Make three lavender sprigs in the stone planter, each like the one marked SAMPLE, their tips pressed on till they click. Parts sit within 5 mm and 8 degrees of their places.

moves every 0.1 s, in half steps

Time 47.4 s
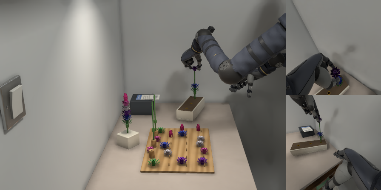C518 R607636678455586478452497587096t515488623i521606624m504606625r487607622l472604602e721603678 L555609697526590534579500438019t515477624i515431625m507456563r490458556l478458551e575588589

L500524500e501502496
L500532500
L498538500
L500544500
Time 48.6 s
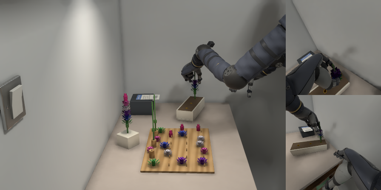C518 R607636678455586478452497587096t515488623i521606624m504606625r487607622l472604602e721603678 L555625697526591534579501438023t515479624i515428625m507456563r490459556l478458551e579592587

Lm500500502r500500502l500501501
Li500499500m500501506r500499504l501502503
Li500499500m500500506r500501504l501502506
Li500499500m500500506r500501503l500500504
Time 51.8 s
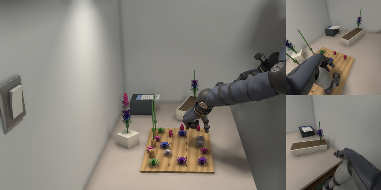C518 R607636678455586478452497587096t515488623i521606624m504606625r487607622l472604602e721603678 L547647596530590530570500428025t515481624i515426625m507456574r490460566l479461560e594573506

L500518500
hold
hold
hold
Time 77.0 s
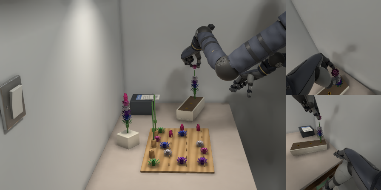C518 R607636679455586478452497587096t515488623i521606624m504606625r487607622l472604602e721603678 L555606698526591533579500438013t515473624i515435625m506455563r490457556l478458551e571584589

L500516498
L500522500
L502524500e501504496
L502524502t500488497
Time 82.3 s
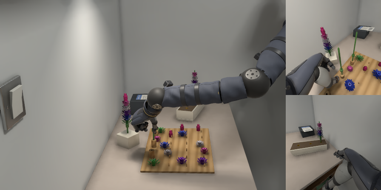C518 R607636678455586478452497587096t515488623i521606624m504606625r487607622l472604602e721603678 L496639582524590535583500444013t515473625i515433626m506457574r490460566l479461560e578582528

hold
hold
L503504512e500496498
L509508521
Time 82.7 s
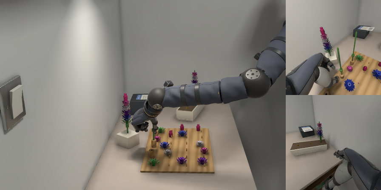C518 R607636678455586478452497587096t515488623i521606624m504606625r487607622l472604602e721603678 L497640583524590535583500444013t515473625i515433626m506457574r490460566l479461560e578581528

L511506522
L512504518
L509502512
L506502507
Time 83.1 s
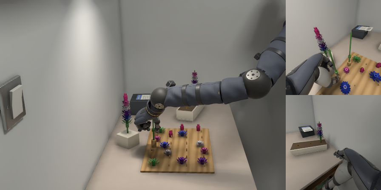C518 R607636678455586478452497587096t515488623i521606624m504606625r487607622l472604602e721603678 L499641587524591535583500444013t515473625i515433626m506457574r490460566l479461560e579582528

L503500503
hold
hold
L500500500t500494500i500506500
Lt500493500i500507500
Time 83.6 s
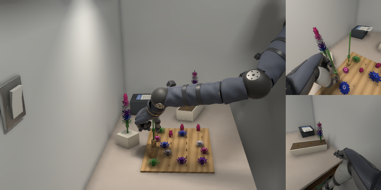C518 R607636678455586478452497587096t515488623i521606624m504606625r487607622l472604602e721603678 L499641587524591535583500444011t515472625i515435626m506457574r490460566l479461560e579582528

Lt500494500i500508500
Lt500494499i501508499
Lt500494499i501508499
Lt500495498i501506498
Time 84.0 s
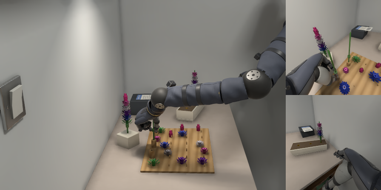C518 R607636678455586478452497587096t515488623i521606624m504606625r487607622l472604602e721603678 L499641587524590535583500444002t515466625i516442626m506457574r490460566l479461560e579582528

Lt501490497i502510496m500500498r500500498l500500498
Lt502485495i503515494m500500497r500500497
Lt502484495m500500497r500500497l501500497
Lm500500497r500500497
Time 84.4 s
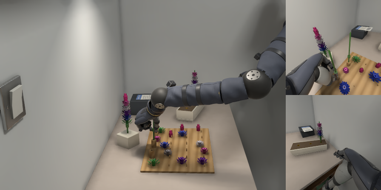C518 R607636678455586478452497587096t515488623i521606624m504606625r487607622l472604602e721603678 L499641587524590535583500444001t515466624i517443626m506457571r490460563l479461557e579582528

Lm500500497r500500497l501499498
Lm500500497r500500497l500500498
hold
L500496500m500500497r500500497l500500498
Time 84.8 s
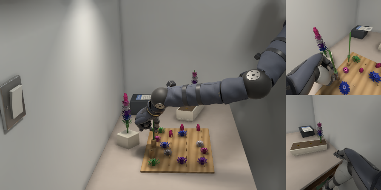C518 R607636678455586478452497587096t515488623i521606624m504606625r487607622l472604602e721603678 L499641587524590535583500444001t515465624i517443626m506456568r490460560l479461554e579582528

L500474500
L500448502t502485495m500500497r500499498l500499498
L508420508
L516406519m500499498r499499499l500499498
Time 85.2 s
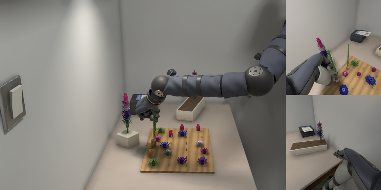C518 R607636678455586478452497587096t515488623i521606624m504606625r487607622l472604602e721603678 L500627588524591535583500444001t515465624i517443626m506456565r490459557l479460552e579578524

L533418540
L552438560m500499498r500499499l500499499
L564458574
L566468577
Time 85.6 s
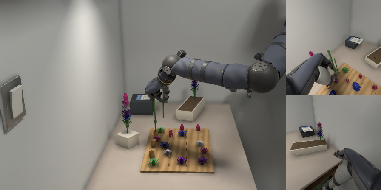C518 R607636678455586478452497587096t515488623i521606624m504606625r487607622l472604602e721603678 L512615602524591535583500444001t515465624i517443626m506455563r490458556l478459551e580575519

L567476581t503485495r499499499
L566478584
L562482587
L559488589
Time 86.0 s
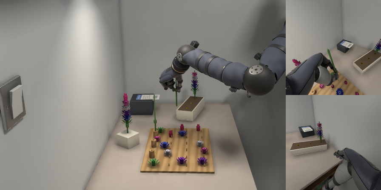C518 R607636678455586478452497587096t515488623i521606624m504606625r487607622l472604602e721603678 L526611620524591535583500444001t516465624i517443626m506455562r489457556l478458551e579577522

L554496595e483526551
L548502598
L543510599
L537516600
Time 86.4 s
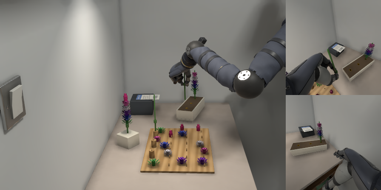C518 R607636678455586478452497587096t515488623i521606624m504606625r487607622l472604602e721603678 L536612642524590535583499444001t516465624i517443626m506455562r489457556l478458551e576584536

L530524600
L526528601
L526530601
L524532597500500502500
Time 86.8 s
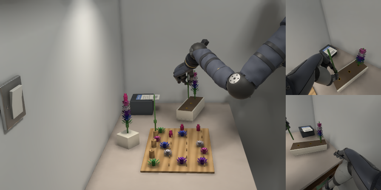C518 R607636678455586478452497587096t515488623i521606624m504606625r487607622l472604602e721603678 L542618664525590535583499444001t516465624i517443626m506455562r489457556l478458551e575591555

L522532589
L519532578
L511530549
L504528520
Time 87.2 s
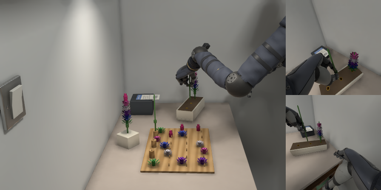C518 R607636679455586478452497587096t515488623i521606624m504606625r487607622l472604602e721603678 L546624678524591535583500444001t516465624i517443626m506455562r489457556l478458551e577595570

L501516504
hold
hold
hold
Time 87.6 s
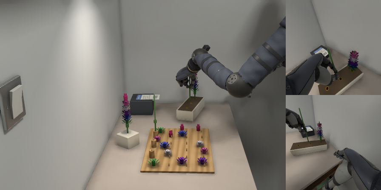C518 R607636678455586478452497587096t515488623i521606624m504606625r487607622l472604602e721603678 L546626678524591535583500444001t516465624i517443626m506455562r489457556l478458551e578595571

L505502503500500502500
L508504507501500504500
L510508510501500504500e503502503
L508512510501500504500
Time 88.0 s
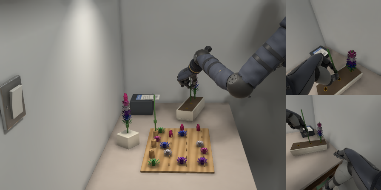C518 R607636678455586478452497587096t515488623i521606624m504606625r487607622l472604602e721603678 L547628680521591535583502444001t516465624i517443626m506455562r489457556l478458551e579596571

L505514505
L502514502
L500512500
L500510500
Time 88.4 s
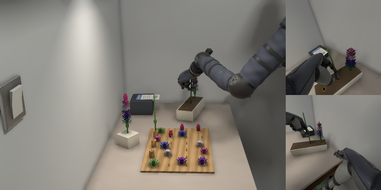C518 R607636678455586478452497587096t515488623i521606624m504606625r487607622l472604602e721603678 L548630681521591536583503444001t516465624i517443626m506455562r489457556l478458551e580597572

hold
hold
hold
L500508498
L500518498
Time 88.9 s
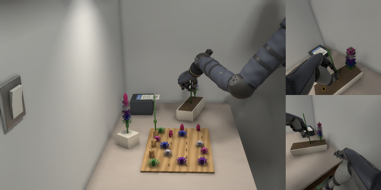C518 R607636678455586478452497587096t515488623i521606624m504606625r487607622l472604602e721603678 L548632680521591536583503444001t516465624i517443626m506455562r489457556l478458551e580597572

L500526500
L500528502
L500528500
L500522500
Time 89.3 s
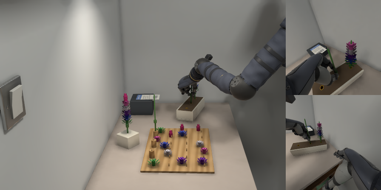C518 R607636679455586478452497587096t515488623i521606624m504606625r487607622l472604602e721603678 L548637681521591536583503444001t517465624i517443626m506455562r489457556l478458551e582598572

L500514498
L500506500t501489496i501511496
L500502500t500496499i500504499
Lt500501500i500499500
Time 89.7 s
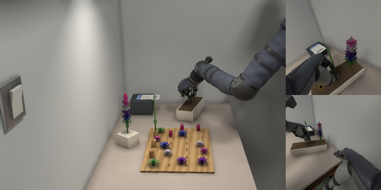C518 R607636678455586478452497587096t515488623i521606624m504606625r487607622l472604602e721603678 L548640680521591536583503444002t516466624i517443626m506455562r489457556l478458551e582599572

Lt500502500i500498500
Lt500503500i500497500
Lt500504500i500496500
Lt499505500i499494500m500501505r500500503l500501504
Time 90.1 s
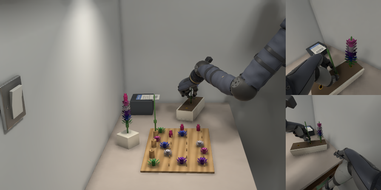C518 R607636678455586478452497587096t515488623i521606624m504606625r487607622l472604602e721603678 L548640680521591536583503444007t516469625i517439626m506455562r489457556l478458551e582599572

L500500500t499503500m500501504r500501504l500501503
Lt499501500m500501507r500502507l501502506
Lr500501504l501501503
Lm500499504r500499503l500500503
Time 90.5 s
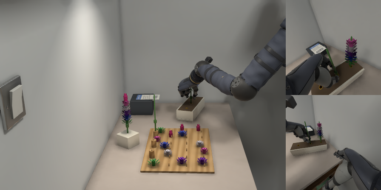C518 R607636678455586478452497587096t515488623i521606624m504606625r487607622l472604602e721603678 L548640680521591536583503444012t515472625i516434626m506457570r490459562l478461557e582599572

Lm500499503r500500502l500500502
Lm500500502
Lm500500502l501500501
Lm500500502r500500501l501500501
L500496500t500503500i499497500r500500501
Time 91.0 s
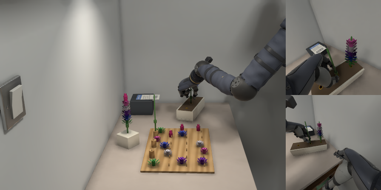C518 R607636678455586478452497587096t515488623i521606624m504606625r487607622l472604602e721603678 L548640680521591536583503444012t515472625i516434626m506456573r490459565l479461559e582599572

L500474500t500511500i499489500
L500446498t500515500i500486500r500501501
L499420496
L497402495i500495499e468472495
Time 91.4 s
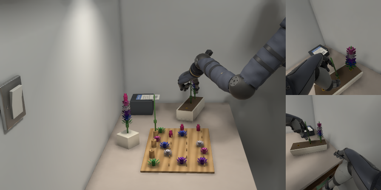C518 R607636678455586478452497587096t515488623i521606624m504606625r487607622l472604602e721603678 L548629680521591536583503444032t515486625i515421626m506456574r490460566l479461559e580597572

L492396483e464468487
L486408466500500500500e468470476
L476444438500498500500e480480449
L468480413500496498500e493488424
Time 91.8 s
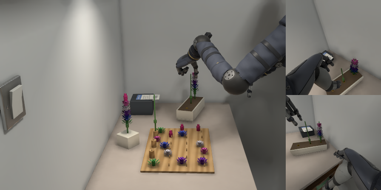C518 R607636679455586478452497587096t515488623i521606624m504606625r487607622l472604602e721603679 L544610672520591536583504445035t515487625i515420625m506456574r490460566l479461559e573591565

L465508399500496498500
L463520398500496498500
L461522400500496498500
L462522402500496498500
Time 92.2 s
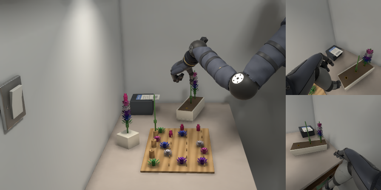C518 R607636678455586478452497587096t515488623i521606624m504606625r487607622l472604602e721603679 L536613650520591537585503448035t515487625i515420625m506456574r490460566l479461559e576589546

L464524402500494500500
L464524402500494500500
L463524400500496498500
L463526400500496498500
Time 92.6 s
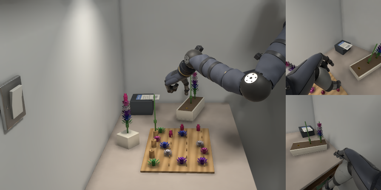C518 R607636678455586478452497587096t515488623i521606624m504606625r487607622l472604602e721603679 L528618628519591537587502451035t515487625i515420625m506456574r490460566l479461559e581585529

L464528402500496500500e521464436
L464526403500496500500
L464528402500496498500
L464528402500494498500
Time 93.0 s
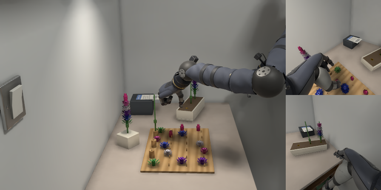C518 R607636678455586478452497587096t515488623i521606624m504606625r487607622l472604602e721603679 L521623609518591538588502453035t515487625i515420625m506456574r490460566l479461559e585577516

L462530402
L464532403500496500500
L464532403500494500500
L464532402
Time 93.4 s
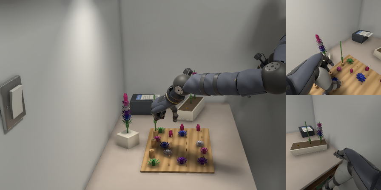C518 R607636678455586478452497587096t515488623i521606624m504606625r487607622l472604602e721603678 L512631585517591539590501457035t515487625i515420625m506456574r490460566l479461559e589573510

L464532403498496500500
L464532403498496500500
L464532403500496498500
L465534405500496498500
